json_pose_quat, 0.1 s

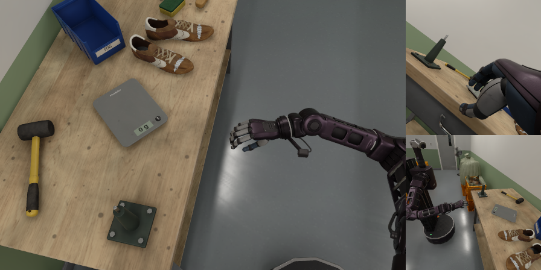R 476 -319 226, 58 38 -72, 66 29 69, 33, tips 13 16 104, 18 62 105, 3 62 105, -10 62 102, -23 64 92. Camera 408 64 1027, 20 -42 -88, -94 -35 -4
{"arm": {"position": [0.476, -0.319, 0.226], "rotation": [0.158, 0.490, 0.786, 0.342], "gripper": 0.033, "thumb": [0.013, 0.016, 0.104], "index": [0.018, 0.062, 0.105], "middle": [0.003, 0.062, 0.105], "ring": [-0.010, 0.062, 0.102], "little": [-0.023, 0.064, 0.092]}}

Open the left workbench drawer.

{"arm": {"position": [0.493, -0.331, 0.173], "rotation": [0.197, 0.492, 0.764, 0.368], "middle": [0.003, 0.061, 0.105]}}
